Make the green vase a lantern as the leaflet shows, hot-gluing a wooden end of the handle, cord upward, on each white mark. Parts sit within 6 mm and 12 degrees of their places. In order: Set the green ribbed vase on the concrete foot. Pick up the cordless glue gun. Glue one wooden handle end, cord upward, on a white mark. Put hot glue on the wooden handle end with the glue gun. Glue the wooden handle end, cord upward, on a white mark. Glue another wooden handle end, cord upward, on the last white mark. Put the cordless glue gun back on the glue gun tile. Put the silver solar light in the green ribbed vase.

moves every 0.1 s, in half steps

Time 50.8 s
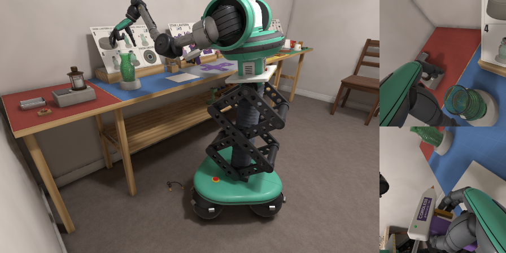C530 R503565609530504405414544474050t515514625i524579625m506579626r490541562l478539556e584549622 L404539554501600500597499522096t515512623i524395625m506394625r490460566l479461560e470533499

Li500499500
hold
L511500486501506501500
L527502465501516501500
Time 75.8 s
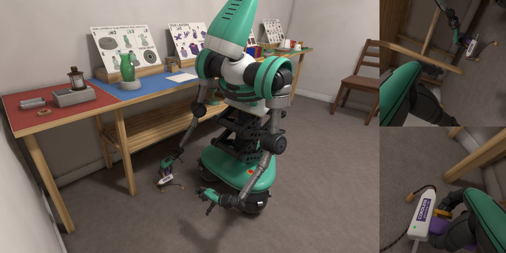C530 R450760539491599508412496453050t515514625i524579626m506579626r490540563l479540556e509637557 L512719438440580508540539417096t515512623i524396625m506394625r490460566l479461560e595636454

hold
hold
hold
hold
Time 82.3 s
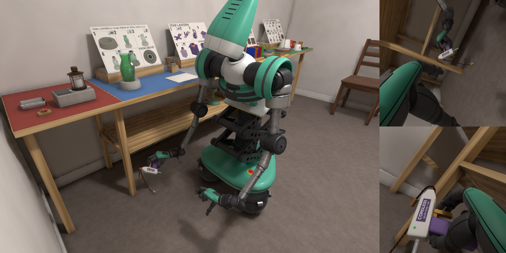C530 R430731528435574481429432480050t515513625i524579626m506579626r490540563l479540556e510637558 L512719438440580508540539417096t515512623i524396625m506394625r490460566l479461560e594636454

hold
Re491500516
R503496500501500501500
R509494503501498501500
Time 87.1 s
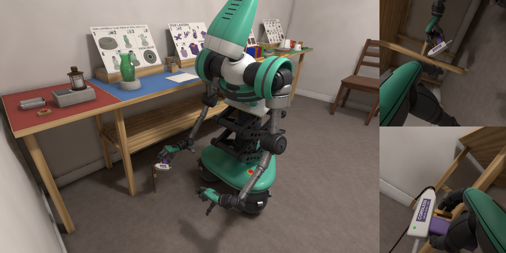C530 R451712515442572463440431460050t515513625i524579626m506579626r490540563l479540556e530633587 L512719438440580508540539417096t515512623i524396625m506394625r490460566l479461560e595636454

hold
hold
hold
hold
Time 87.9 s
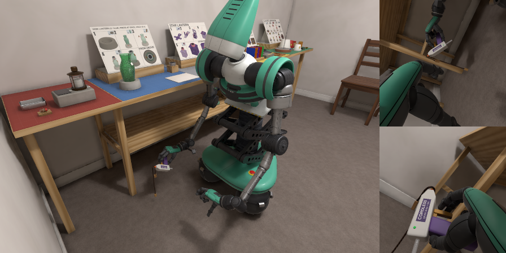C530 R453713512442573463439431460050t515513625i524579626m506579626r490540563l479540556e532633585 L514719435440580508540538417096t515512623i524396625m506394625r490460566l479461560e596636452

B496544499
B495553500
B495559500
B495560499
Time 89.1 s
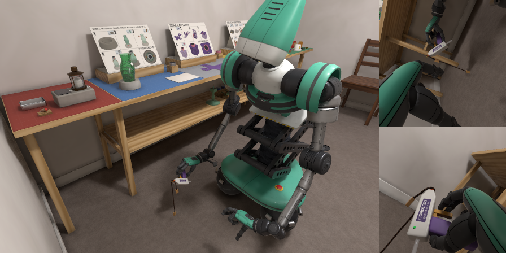C530 R483712483442572463440431460050t515513625i524579626m506579626r490540563l479540556e563633554 L544719405440580508540539417096t515512623i524396625m506394625r490460566l479461560e627636421

hold
hold
hold
hold
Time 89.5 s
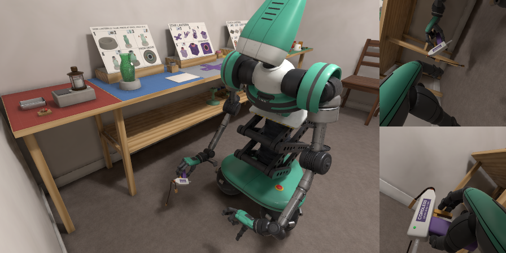C530 R483712482442572463440431460050t515513625i524579626m506579626r490540563l479540556e563633554 L544719405440580508540539417096t515512623i524396625m506394625r490460566l479461560e627636421

hold
hold
R500496500 L500496500
R499486499e506490497 L497486497e494488503
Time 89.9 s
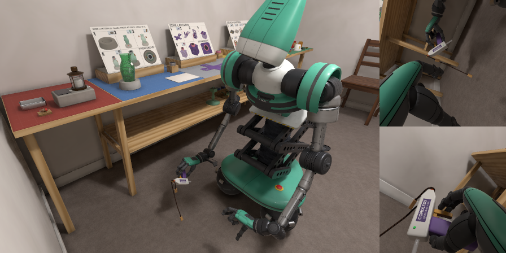C530 R483712482442573463440431460050t515513625i524579626m506579626r490540563l479540556e563633554 L544719405440580508540539417096t515512623i524396625m506394625r490460566l479461560e627636421

R497472497499500501500e507478493 L496472496499500501500e487472505
R496456496e505462489 L496458496e479450502
R497450500499500501500e505454491 L497452500e479438502
R499442499e510448495 L499442499e485436505
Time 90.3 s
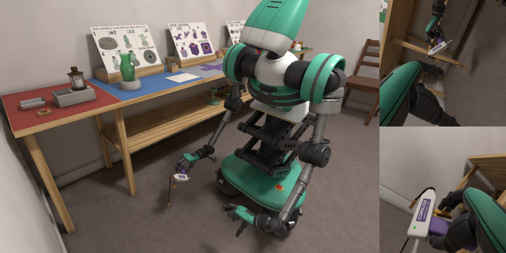C530 R482702482441571462440430461050t515513625i524579626m506579626r490540563l479540556e564626552 L543710404439579508539539417096t515512623i524396625m506394625r490460566l479461560e624628422

R500446500e510450495 L500446500500500500500e486436503
R500448500e507450496 L500450500e482436499
R501456501e501452493 L501460496e473430491
R501458501e500454492 L504460490497498500500e469430492
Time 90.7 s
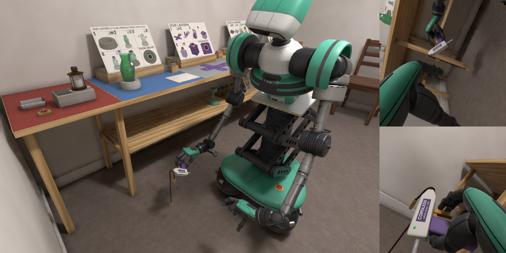C530 R482692482441571462440430461050t515513625i524579626m506579626r490540563l479540556e566616551 L543700403439579507539538417096t515512623i524396625m506394625r490460566l479461560e620614421

R500456500e500452492 L498448496497500500500e475432501
R500456500e497452489 L489434500497502503500e480432501
R501458501e498452490 L481422496496502504500e489434500
R501458501e498450490 L480418489496500504500e497436500
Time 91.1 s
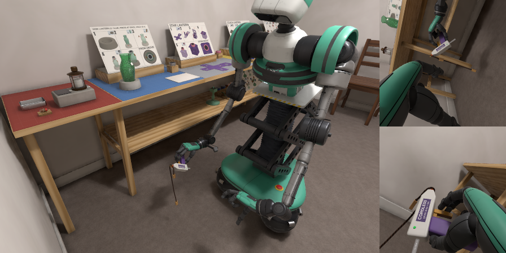C530 R482683482441571462440430461050t515513625i524579626m506579626r490540563l479540556e565606549 L540685402437577506538537415096t515512623i524396625m506394625r490460566l479461560e616600421

R501456501e498450493 L483418486495500506500e500436500
R501458501e497450492 L484420485495500506500e497434497
R501458501e500452492 L485418486495500506500e500438500
R501458501e500452492 L485418486496500507500e500438500
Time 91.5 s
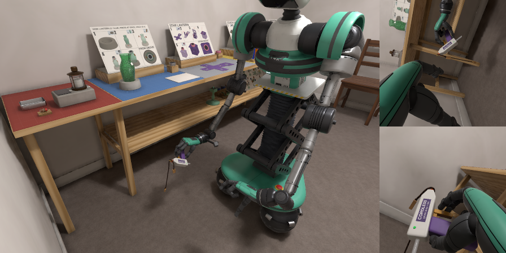C530 R482674482441571462440430461050t515513625i524579626m506579626r490540563l479540556e565596548 L536668399433575503536536414096t515512623i524396625m506394625r490460566l479461560e616587421

R501462501e498452490 L487422488497500506500e497438497
R503462503501500499500e498454490 L486424489496500504500e499440499
R503464503e497452489 L487428490496500504500e496436496
R503470503e490450482 L491440492496500504500e480416478
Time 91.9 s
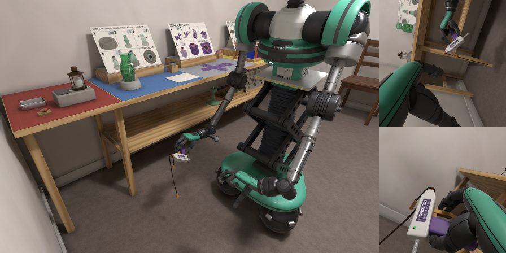C530 R483667482441572463440430460050t515513625i524579626m506579626r490540563l479540556e565586546 L533653397431572501535535413096t515512623i524396625m506394625r490460566l479461560e615574421

R503482503e487460479 L494460495e459404456
R503494503501500499500e493480487 Le471440470
hold
hold
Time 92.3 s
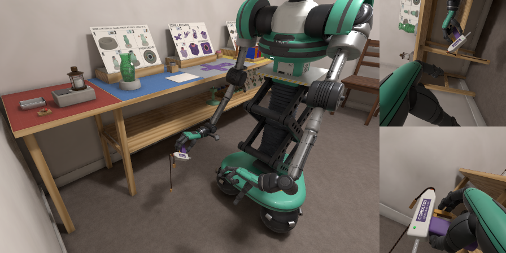C530 R483666483442573463440431460050t515513625i524579626m506579626r490540563l479540556e562581542 L533650397430572500535535413096t515512623i524396625m506394625r490460566l479461560e610562416

hold
hold
hold
hold
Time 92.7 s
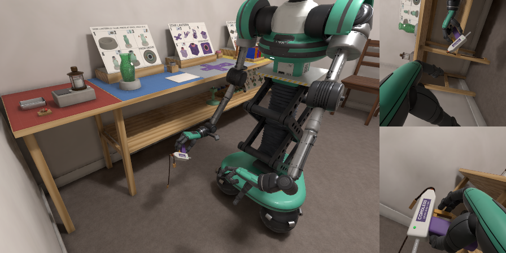C530 R483666483442573463440431460050t515513625i524579626m506579626r490540563l479540556e563581543 L533650397430572500535534413096t515512623i524396625m506394625r490460566l479461560e610562416

hold
hold
hold
hold
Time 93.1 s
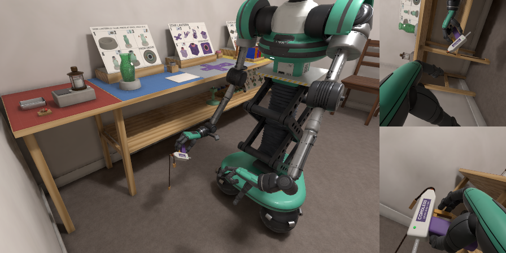C530 R483666483442573463440431460050t515513625i524579626m506579626r490540563l479540556e563581543 L533650397430572500535534413096t515512623i524396625m506394625r490460566l479461560e610562416

hold
hold
hold
hold
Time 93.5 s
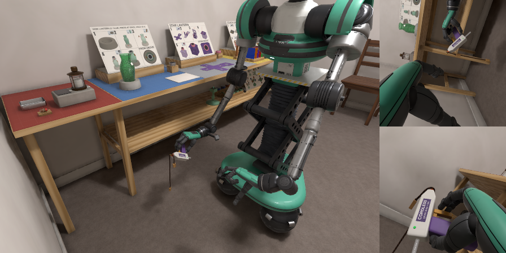C530 R483666483442573463440431460050t515513625i524579626m506579626r490540563l479540556e563581543 L533650397430572500535534413096t515512623i524396625m506394625r490460566l479461560e610562416

hold
hold
hold
hold
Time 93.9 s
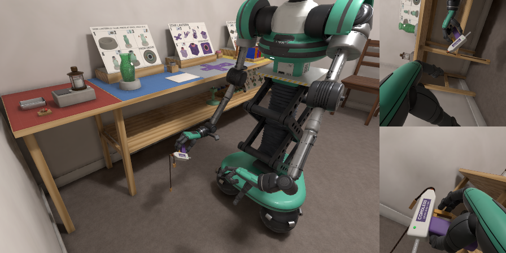C530 R483666483442573463440431460050t515513625i524579626m506579626r490540563l479540556e563581543 L533650397430572500535534413096t515512623i524396625m506394625r490460566l479461560e610562416

hold
hold
hold
hold
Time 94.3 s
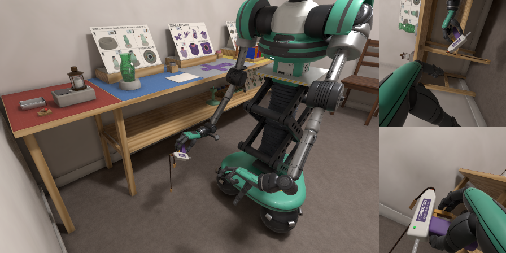C530 R483666483442573463440431460050t515513625i524579626m506579626r490540563l479540556e563581543 L533650397430572500535534413096t515512623i524396625m506394625r490460566l479461560e610562416

hold
hold
hold
hold
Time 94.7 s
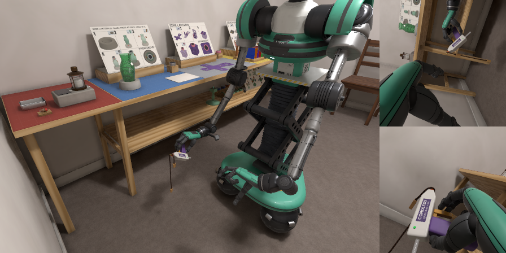C530 R483666483442573463440431460050t515513625i524579626m506579626r490540563l479540556e563581543 L533650397430572500535534413096t515512623i524396625m506394625r490460566l479461560e610562416

hold
hold
R498492496 L500490489e514516511
R494484492 L498478476497498500500e523524516
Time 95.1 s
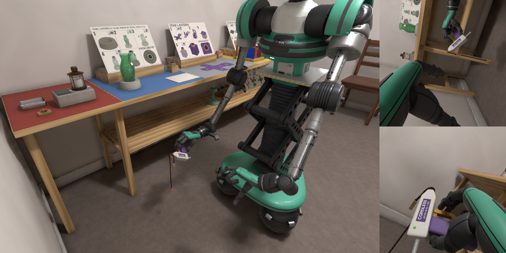C530 R483665482442573463440431460050t515513625i524579626m506579626r490540563l479540556e563581543 L533648395430572500535534413096t515512623i524396625m506394625r490460566l479461560e611563416

R490476488 L497468465e523518511
R485470486 L494458459497498497500e516506498
R485466483499502501500 L493454452497498497500
R482460481 L494450448497498497500
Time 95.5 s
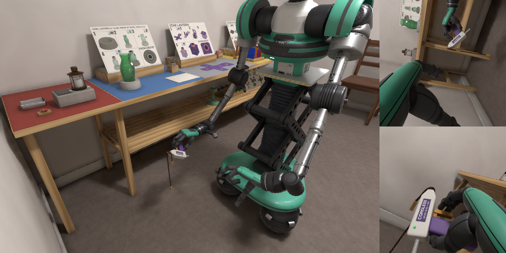C530 R480659479441572463440431460050t515513625i524579626m506579626r490540563l479540556e565581545 L532640386432573497537532413096t515512623i524396625m506394625r490460566l479461560e615565417

R480456478 L494448451497498497500
R475450477 L493442455496498496500
R474444473499500501500 L493438461496498496500
R472440471 L492436468497500497500
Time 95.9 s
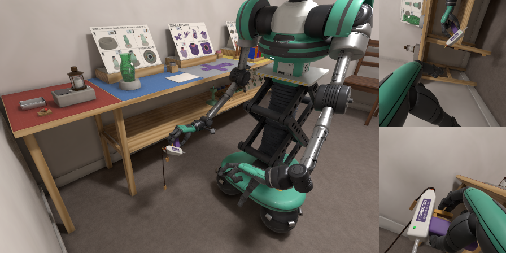C530 R475649474441572463440431461050t515513625i524579626m506579626r490540563l479540556e568581546 L530628377434575495539528412096t515512623i524396625m506394625r490460566l479461560e617564414

R472438468 L489432473498500496500
R472438468499500501500 L491430475500500494500
R471436467 L492428482498500493500
R471436467 L493426490500502494500
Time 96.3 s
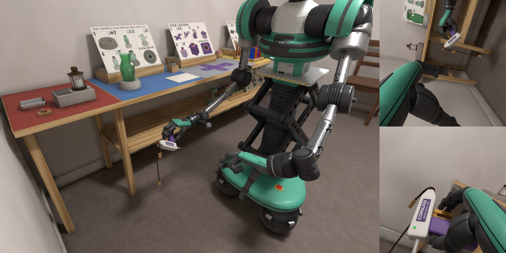C530 R469636467441572463440430461050t515513625i524579626m506579626r490540563l479540556e569581543 L528614372437577494540526412096t515512623i524396625m506394625r490460566l479461560e618564413

R471436470 L494426497501502493500
R471438470 L494426500501502490500
R472436468499500501500 L495426506501500490500
R475434471 L497426509502500489500
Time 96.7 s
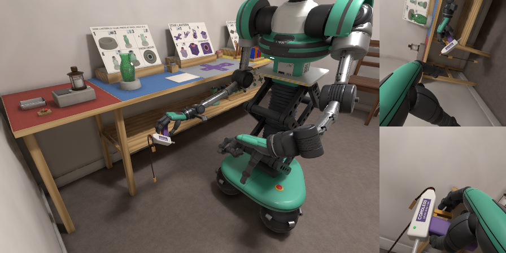C530 R463624461441571463440430461050t515513625i524579626m506579626r490540563l479540556e570582538 L527599373442582495541524412096t515512623i524396625m506394625r490460566l479461560e619563411

R478432477499500501500 L500428511504500487500
R481428479 L502426513504498484500
R484428482 L503426514504496481500
R488426483499498501500 L507426513504494481500
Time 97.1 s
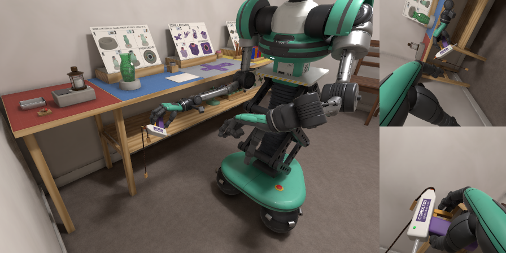C530 R459609457440571462441429461050t515513625i524579626m506579626r490540563l479540556e571581531 L528584375453588496545520413096t515512623i524396625m506394625r490460566l479461560e619561409

R491424489e494500497 L510428510504490481500
R494424492499496501500 L513432504505488480500
R494424495e483500512 L513434498505486480500
R497424494500496500500e479500513 L514440494505484480500
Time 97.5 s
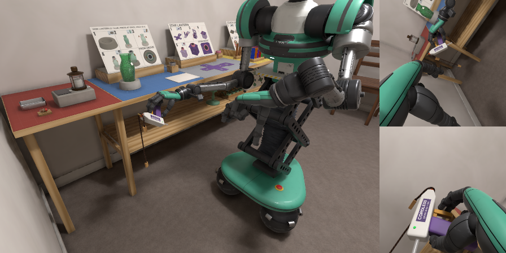C530 R457594455441570461442429460050t515513625i524579626m506579626r490540563l479540556e569581532 L531570376466594495556516418096t515512623i524396625m506394625r490460566l479461560e617558406

R497424494500496500500e475500515 L515444490505484483500
R497424494499496501500e469500515 L517446488504482484500
R496424493e461498521 L517448485504480484500
R496424493499496501500e453494527 L515450484504480484500
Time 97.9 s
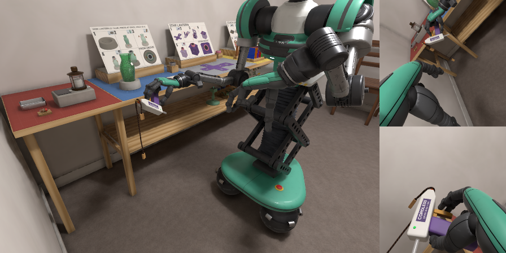C530 R457578453442570459443429459050t515513625i524579626m506579626r490540563l479540556e563581535 L535560373478597494568511427096t515512623i524396625m506394625r490460566l479461560e616553403

R496424496e444492530 L516450480504480487500e506470473
R496422496500496500500e437488532 L518452478504478490500e512470473
R498424493500496500500e437484529 L519454477504478490500e513470471
R501422493499494501500 L518452478504478490500e515466473
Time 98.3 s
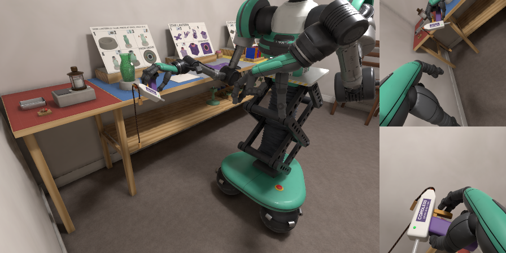C530 R456563452443570457445428457050t515513625i524579626m506579626r490540563l479540556e551579541 L539550368487599494579506439096t515512623i524396625m506394625r490460566l479461560e617547397

R505426494497492500500 L519454477504478490500e519464471
R511426491499488499500 L519454477505478491500e518464473
R518428490500484500500 L522454477505476494500e515468475
R525430488500480500500 L522454477505476494500e516470480
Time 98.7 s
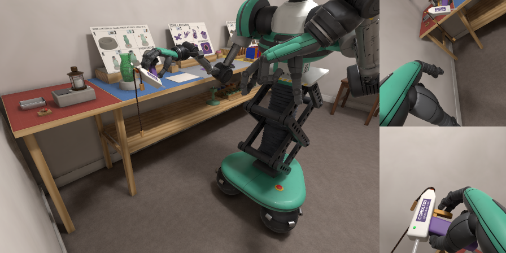C530 R459548450447570452449428452050t515513625i524579626m506579626r490540563l479540556e541575543 L543541363494600496588503453096t515512623i524396625m506394625r490460566l479461560e621540392

R531438488500478500500 L521454478504476496500e519468480
R536446488500476500500 L521456478504476496500
R536450488500476500500 L519460480504478496500
R535452489499476499500 L518466481504482496500
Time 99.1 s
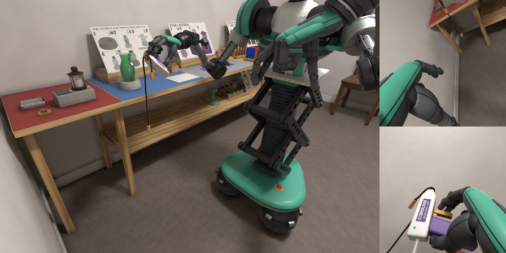C530 R467537447456570444458428444050t515513625i524579626m506579626r490540563l479540556e533570547 L547532359498600498595501468096t515512623i524396625m506394625r490460566l479461560e623534388

R534456490499474499500 L514472485503486497500
R534462493499474499500 L510480490503490497500e508482491
R535470497499476501500 L504488496501494499500
R535478500499476501500
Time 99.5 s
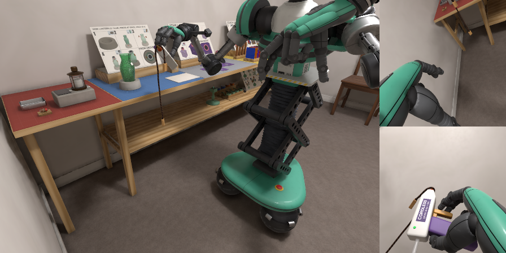C530 R474530445466569437468428438050t515513625i524579626m506579626r490540563l479540556e527565551 L549529357500600500597500474096t515512623i524396625m506394625r490460566l479461560e624531387

R533486503499476499500
R531490508499476499500
R531496510500474500500
R530498512500474500500
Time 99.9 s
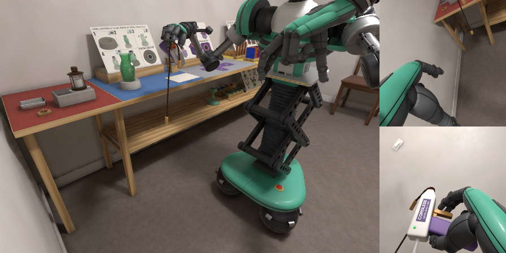C530 R481529446478570432480428433050t515513625i524579626m506579626r490540563l479540556e524561558 L549529357500600500597500474096t515512623i524396625m506394625r490460566l479461560e624531387

R529498510499476499500
R530498509499476499500
R529500508501476499500
R527500509501478499500
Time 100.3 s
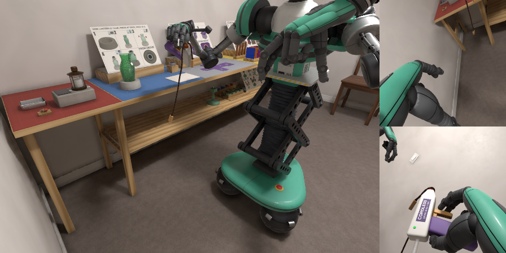C530 R488529448490570429491428431050t515513625i524579626m506579626r490540563l479540556e523558563 L549529357500600500597500474096t515512623i524396625m506394625r490460566l479461560e624531387

R523498508500482500500
R521498506500484500500
R519498507500486500500
R516498507499488499500
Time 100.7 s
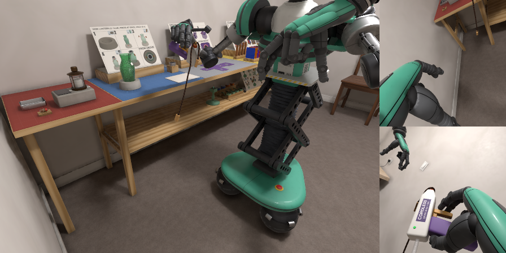C530 R492529449497570428499428430050t515513625i524579626m506579626r490540563l479540556e523558564 L549529357500600500597500474096t515512623i524396625m506394625r490460566l479461560e624531387

R513498504499490499500
R510500501500492500500
hold
R501498501
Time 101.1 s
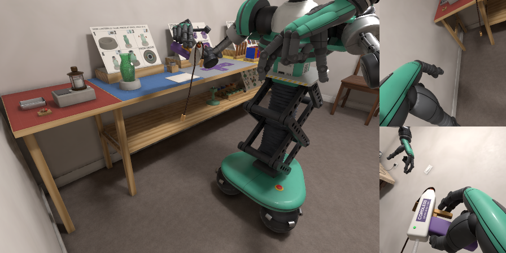C530 R494529449501570428502428431050t515513625i524579626m506579626r490540563l479540556e523558564 L549529357500600500597500474096t515512623i524396625m506394625r490460566l479461560e624531387

hold
hold
hold
hold
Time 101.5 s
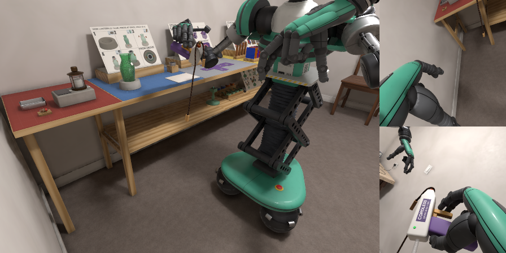C530 R494529450501570428502428430050t515513625i524579626m506579626r490540563l479540556e523558564 L549529357500600500597500474096t515512623i524396625m506394625r490460566l479461560e624531387

hold
R503500500
hold
hold
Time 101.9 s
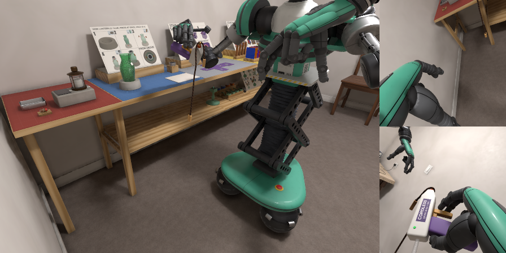C530 R494529449501570428502428430050t515513625i524579626m506579626r490540563l479540556e523558564 L549529357500600500597500474096t515512623i524396625m506394625r490460566l479461560e624531387

hold
hold
hold
hold
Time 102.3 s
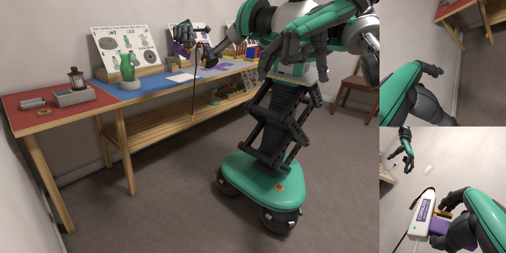C530 R494529449501570428502428430050t515513625i524579626m506579626r490540563l479540556e523558564 L549529357500600500597500474096t515512623i524396625m506394625r490460566l479461560e624531387

B502500494
B506500482
R499498501 B510499466
B514498453
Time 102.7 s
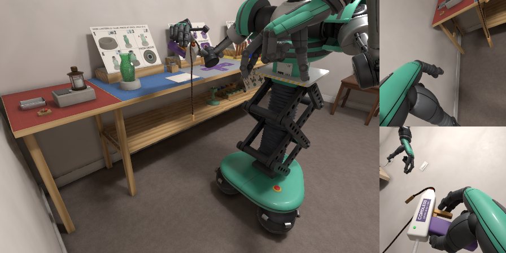C530 R489529456495570428497428430050t515513625i524579626m506579626r490540563l479540556e525558567 L537529360499600500595501468096t515512623i524396625m506394625r490460566l479461560e617531385

B518498441
B522498432
B523497426
B523497424
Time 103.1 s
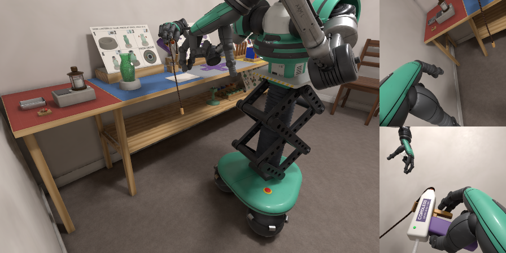C530 R473529478482570431483428432050t515513625i524579626m506579626r490540563l479540556e530558579 L502529375500600500586500450096t515512623i524396625m506394625r490460566l479461560e587531383

B523497425
B522498430
B519498439
B515498451
